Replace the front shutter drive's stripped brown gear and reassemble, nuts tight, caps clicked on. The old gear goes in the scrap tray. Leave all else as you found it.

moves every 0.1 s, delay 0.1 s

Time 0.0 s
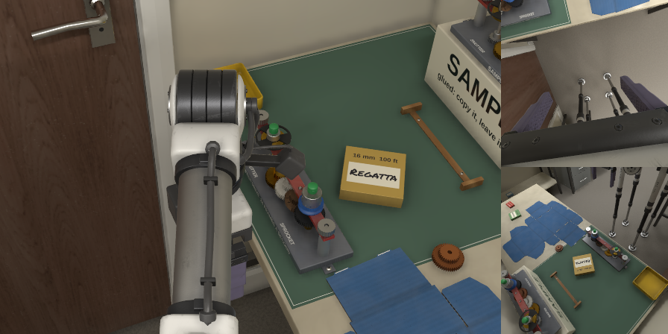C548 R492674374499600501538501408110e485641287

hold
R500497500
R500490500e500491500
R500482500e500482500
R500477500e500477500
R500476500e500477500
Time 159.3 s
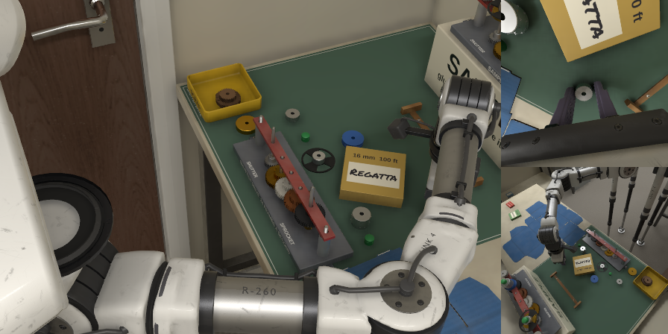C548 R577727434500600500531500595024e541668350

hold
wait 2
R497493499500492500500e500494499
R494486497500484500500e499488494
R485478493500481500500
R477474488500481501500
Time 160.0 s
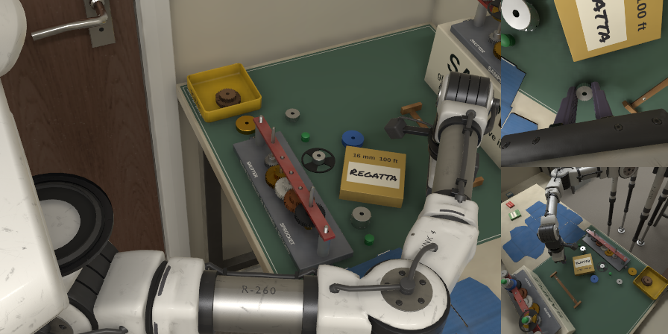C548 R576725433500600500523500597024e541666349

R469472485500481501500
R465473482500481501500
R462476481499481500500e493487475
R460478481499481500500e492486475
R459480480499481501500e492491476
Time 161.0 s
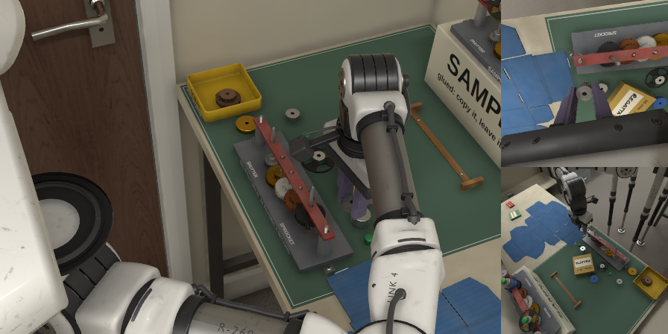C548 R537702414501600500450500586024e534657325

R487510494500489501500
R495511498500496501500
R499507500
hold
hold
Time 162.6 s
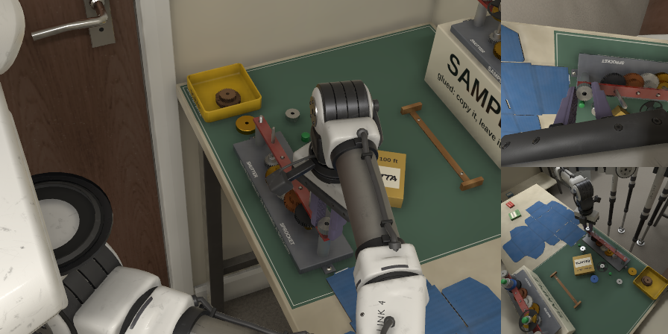C548 R530710411500600500438500579024e533662321

R501502500500552500500
R500502500500553499500e499491499
R500502500500553499500e498487499
R500501500500553499500
R501501500501553500500e497488499
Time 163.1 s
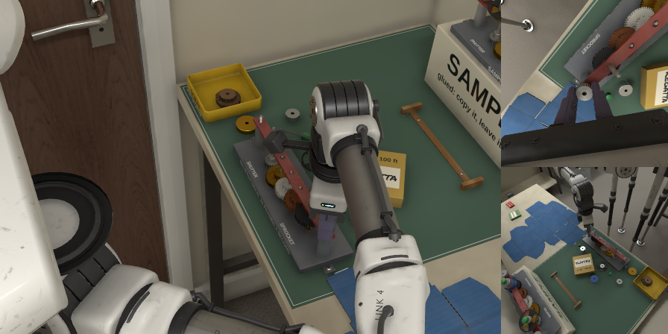C548 R530710411500600500530500596024e532657321

R501501500501553500500
R501501500500553499500e498488500
R501501500500553499500e497485500
R500501500500552499500
R501501500500552499500e497486500
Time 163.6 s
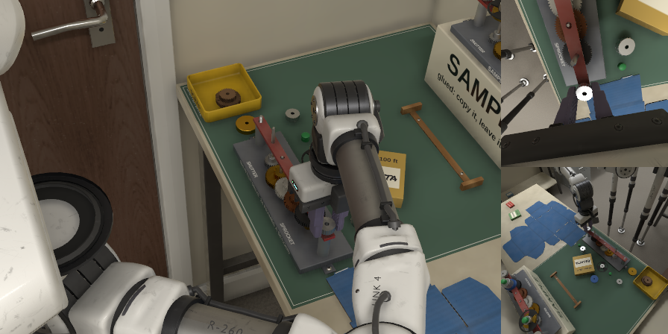C548 R530710411500600500596500528024e531650321

R501501500500553499500
R501501500500553499500e496484501
R501501500500552499500
R501501500500552498500e495483501
R501501500500553498500e498493500
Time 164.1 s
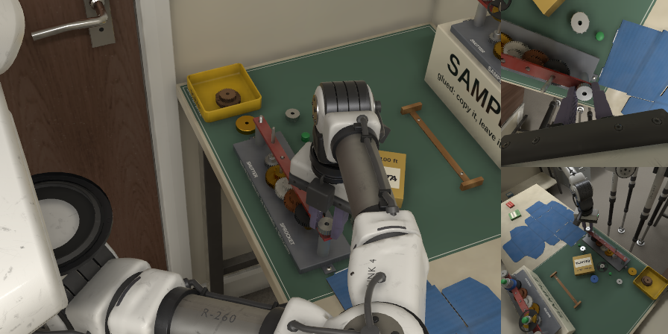C548 R530710411499600500576500435024e529643321

R501501500500553499500e500501500
R501501500500552499500
R501501500500552499500e500499500
R501501500500553499500e501503499
R501501500500553499500
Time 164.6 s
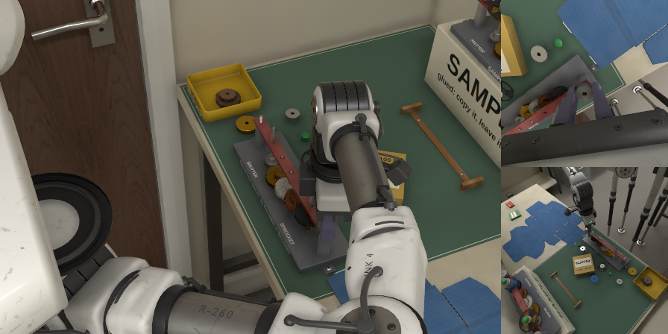C548 R530710411500600500498500400024e528641321

R501501500500552499500e500499500
R501501500500552499500e501503499
R501501500501553499500
R501501500501549499510
R501501500500531499500
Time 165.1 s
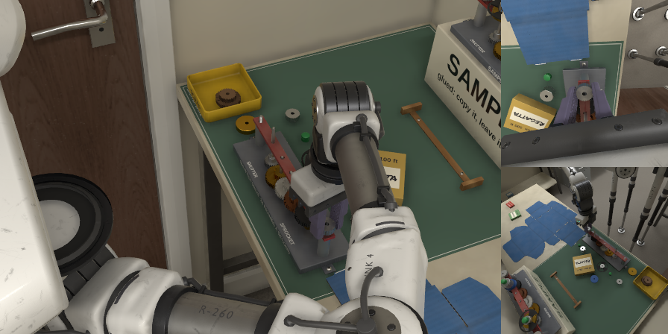C548 R530710411499600500411500455024e528641321

hold
hold
R500500500
hold
R500500500500496500500
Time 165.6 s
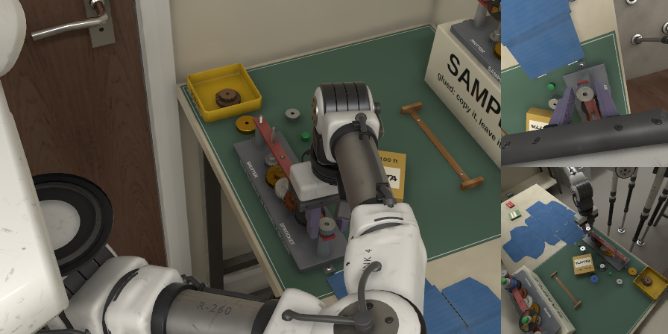C548 R530710411500600500404500472034e528639321

R500500500500477500500e502505499
R500500500500456500500
R500500500500446500500
R500500500499445500500e504514499
R500500500499445500500
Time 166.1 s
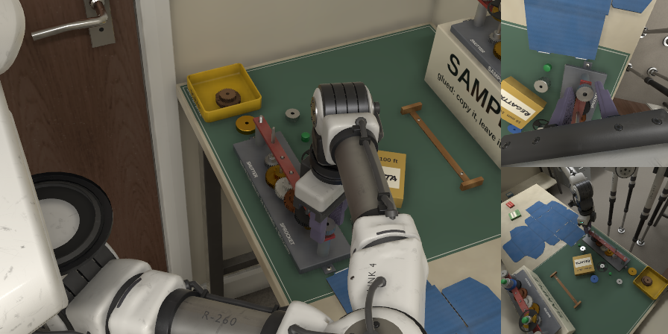C548 R530710411500600500441500419034e529644321

R500500501499444501500
R500501500499444501500e504514500
R500500500500444501500
R500500500500445500500
R500500500499445500500e503512501
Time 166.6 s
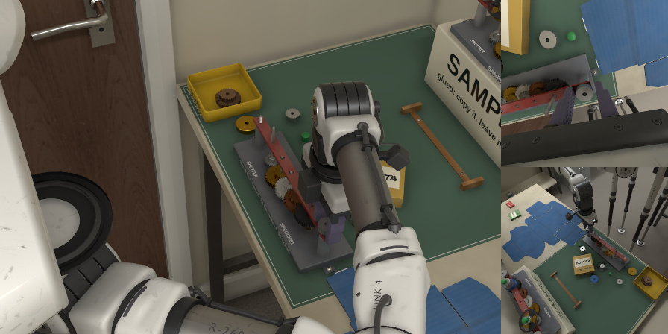C548 R530710411500600500541500409034e531652320

R499500500499444500500
R500500500499444500500e502510501
R500500500500444501500
R500500500499445501500e502510501
R500500500499445500500
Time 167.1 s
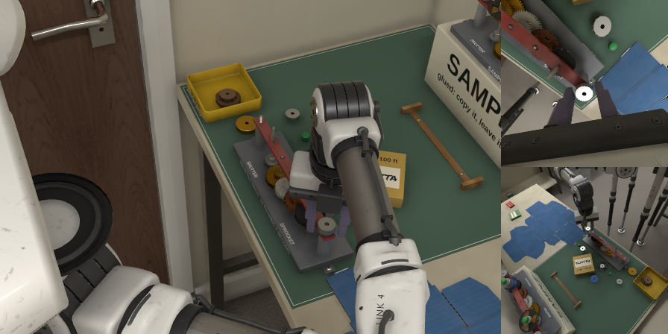C548 R530710411500600500599500489034e532659321

R500500500500444500500e501509501
R500500501500444501500
R500500500499445500500e501507502
R500501500499445500500
R500500500500444500500e501509502
